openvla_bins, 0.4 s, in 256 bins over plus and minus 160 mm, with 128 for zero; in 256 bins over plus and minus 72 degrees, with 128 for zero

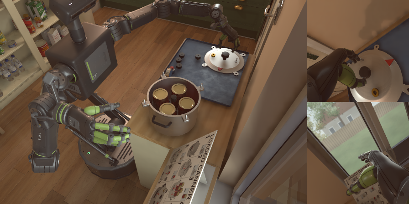R -90 43 605, 93 -9 35, 34 56 -76, 96, tips 15 -12 123, 21 106 124, 4 106 125, -13 107 122, -28 104 102. L 429 -315 1281, 3 64 76, -90 -31 31, 60, tips 15 -9 124, 23 -84 126, 6 -84 125, -10 -40 66, -22 -39 59. Base. Camera 898, -4 -64 -77

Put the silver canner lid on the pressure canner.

128 128 128 128 128 128 255 128 128 128 128 128 128 128 128 128 128 128 128 128 128 128 130 132 137 128 128 128 158 128 128 128 128 128 128 128 128 128 128 128 128 128 128 128 128 128 128
